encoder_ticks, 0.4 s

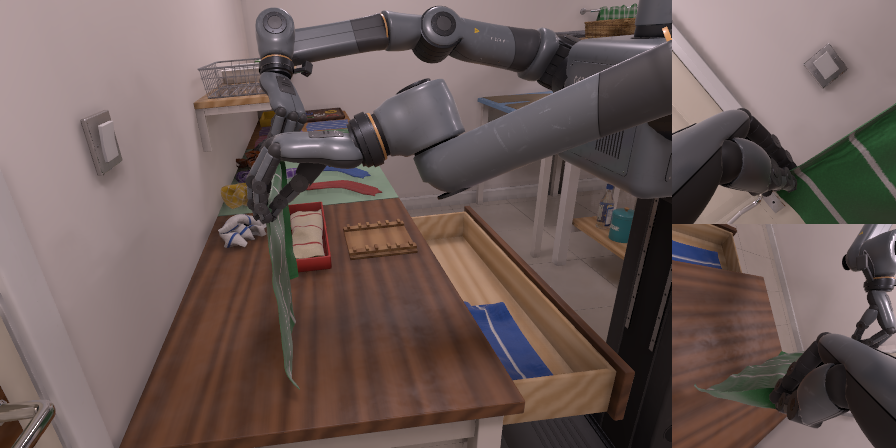R joints 109 27 -134 29 3 78 57, 719 -37 1123, 42 2 -91, -48 85 -20, 0, tips 14 46 122, 24 48 124, 6 54 128, -13 48 121. L joints 108 84 -122 110 10 -35 111, 707 260 1125, 57 2 -82, -82 -2 -57, 0, tips 16 -41 125, 24 -54 126, 6 -55 128, -13 -48 121. Torso joints 648. Base. Camera 632 783 1325, -1 -91 -41, -100 5 -8
3286,2357,521,2381,2079,2936,2695,0,14,46,122,24,48,124,6,54,128,-13,48,121,3281,2999,661,3299,2158,1645,3316,0,16,-41,125,24,-54,126,6,-55,128,-13,-48,121,648,0,0,2048

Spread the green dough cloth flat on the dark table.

3289,2362,520,2395,2072,2928,2695,0,20,68,111,23,33,117,6,39,120,-13,48,121,3272,2999,664,3297,2148,1644,3325,0,21,-73,111,23,-37,118,6,-41,121,-12,-48,121,648,0,0,2048
